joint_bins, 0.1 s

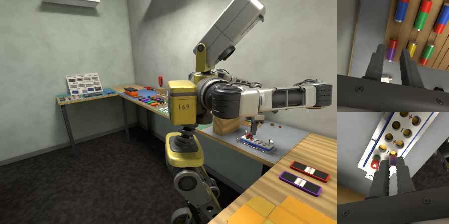R joints 92 1 -103 99 -90 77 -71, 332 71 77, 0 0 -100, -21 -98 0, 12. L joints 90 52 -110 64 -81 72 -41, 523 416 44, 0 0 -100, -78 -63 0, 24. Torso joints 394. Base. Camera -160 -718 498, 4 94 -33, 100 -6 -4

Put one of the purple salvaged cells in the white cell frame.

127 128 127 127 127 127 127 0 128 128 128 128 128 128 128 56 128 128 128 128
